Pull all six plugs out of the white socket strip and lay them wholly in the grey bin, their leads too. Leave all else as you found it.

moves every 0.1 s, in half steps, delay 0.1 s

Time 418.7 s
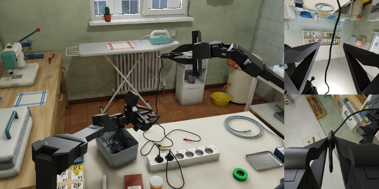C529 R525572445408520533501587451013 L518638452582514556444499583041

L529482520505500498460
L511478510
hold
hold
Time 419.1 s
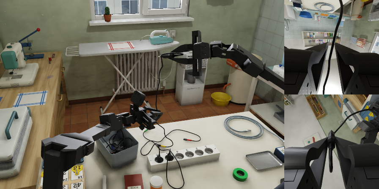C529 R525572445408520533501587451013 L522639454582514556444499583005

hold
hold
hold
hold
R525472497491504513500 L489464505504498498500
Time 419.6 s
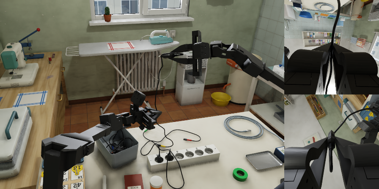C529 R525572445408520533501587451013 L522639454582514556444499583000

R535486504473508517500 L476450505504496498500
R553506515449518523500 L457424507502494499500
R572522527429526528500 L442392507506490499500
R585540538413534535500 L435358503509488500500
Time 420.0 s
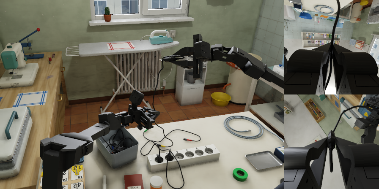C529 R529578447409522535491572431013 L518637455581517556442503582000

R590556543401540539500 L437344502512486501500
R583568541395544539500 L449338499512488501500
R567576535393544536500 L459336497513488500500
R536584525392544528500 L470330492513488500500
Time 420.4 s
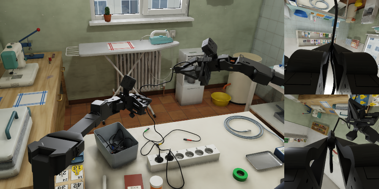C529 R539593454414529541462516409013 L509621457576518562437503577000

R502590514391544521500 L478326490515488500500
R465600505391542512500 L483324488515488500500
R430618497397540501500 L490324487515490500500
R404608487414532495500 L494326483515490500500
